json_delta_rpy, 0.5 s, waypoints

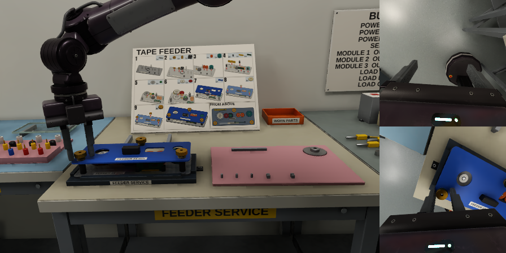R 551 6 67, 0 0 -100, -36 -93 0, 32. L 486 356 158, 0 0 -100, 0 -100 0, 110. Base. Camera -14 278 307, 63 -71 -31, -76 -65 -4

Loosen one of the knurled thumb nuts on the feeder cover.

{"right": {"position": {"x": -0.3, "y": -1.1, "z": 1.9}, "rotation": {"roll": 0.0, "pitch": 0.0, "yaw": 0.3}}, "left": {"position": {"x": 0.0, "y": -0.2, "z": 0.0}, "rotation": {"roll": 0.1, "pitch": -0.1, "yaw": 0.0}}}
